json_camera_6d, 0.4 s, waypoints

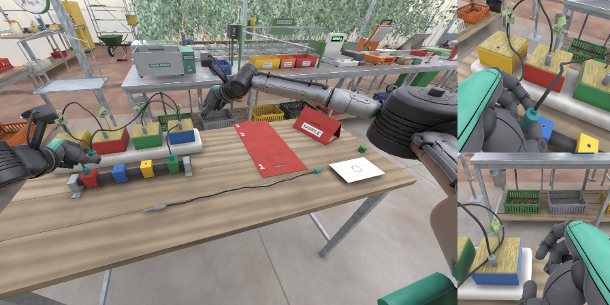R -93 -146 606, -62 58 53, 0 -67 74, 17, tips 17 25 106, 17 70 107, 6 43 74, -10 40 66, -22 39 60. L -378 10 495, 36 22 91, 82 39 -42, 5, tips 17 -33 106, 18 -60 108, 6 -45 63, -11 -43 55, -22 -41 51. Base. Head -16 35. Camera 1351, 2 -77 -64
{"right": {"position": [-0.093, -0.146, 0.606], "rotation": [-0.785, -0.460, -0.415, 0.001, -0.671, 0.742], "gripper": 0.017, "thumb": [0.017, 0.025, 0.106], "index": [0.017, 0.070, 0.107], "middle": [0.006, 0.043, 0.074], "ring": [-0.010, 0.040, 0.066], "little": [-0.022, 0.039, 0.060]}, "left": {"position": [-0.378, 0.010, 0.495], "rotation": [0.443, -0.896, 0.042, 0.822, 0.387, -0.418], "gripper": 0.005, "thumb": [0.017, -0.033, 0.106], "index": [0.018, -0.060, 0.108], "middle": [0.006, -0.045, 0.063], "ring": [-0.011, -0.043, 0.055], "little": [-0.022, -0.041, 0.051]}, "base": [0.000, 0.000, 0.000], "head": [-0.283, 0.612]}

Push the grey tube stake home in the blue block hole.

{"right": {"position": [-0.021, -0.139, 0.573], "rotation": [-0.719, -0.161, -0.676, -0.480, -0.588, 0.651], "gripper": 0.018, "thumb": [0.017, 0.024, 0.107], "index": [0.017, 0.069, 0.107], "middle": [0.006, 0.043, 0.074], "ring": [-0.010, 0.040, 0.066], "little": [-0.021, 0.039, 0.060]}, "left": {"position": [-0.392, 0.032, 0.524], "rotation": [0.314, -0.944, 0.099, 0.921, 0.278, -0.273], "gripper": 0.000, "thumb": [0.017, -0.036, 0.104], "index": [0.019, -0.052, 0.103], "middle": [0.006, -0.045, 0.063], "ring": [-0.010, -0.043, 0.055], "little": [-0.022, -0.041, 0.051]}, "base": [0.000, 0.000, 0.000], "head": [-0.283, 0.612]}
